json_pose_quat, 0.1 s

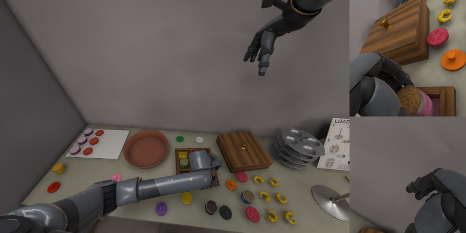R 577 -187 578, 0 0 -100, 100 0 0, 96, tips 17 -13 122, 29 106 123, 6 107 125, -18 107 121. L 451 -133 76, -1 0 -100, -71 71 1, 40, tips 17 -18 123, 26 -75 125, 6 -74 124, -14 -43 56. Base. Camera 133 11 724, 73 10 -67, 14 -99 0
{"right": {"position": [0.577, -0.187, 0.578], "rotation": [0.000, -0.707, -0.707, 0.000], "gripper": 0.096, "thumb": [0.017, -0.013, 0.122], "index": [0.029, 0.106, 0.123], "middle": [0.006, 0.107, 0.125], "ring": [-0.018, 0.107, 0.121]}, "left": {"position": [0.451, -0.133, 0.076], "rotation": [0.006, 0.382, -0.924, -0.003], "gripper": 0.040, "thumb": [0.017, -0.018, 0.123], "index": [0.026, -0.075, 0.125], "middle": [0.006, -0.074, 0.124], "ring": [-0.014, -0.043, 0.056]}, "base": [0.000, 0.000, 0.000]}

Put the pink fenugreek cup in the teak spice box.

{"left": {"position": [0.450, -0.133, 0.059], "rotation": [0.006, 0.382, -0.924, -0.002], "gripper": 0.026, "thumb": [0.019, -0.044, 0.117], "index": [0.025, -0.062, 0.122], "middle": [0.006, -0.062, 0.121], "ring": [-0.013, -0.043, 0.056]}}
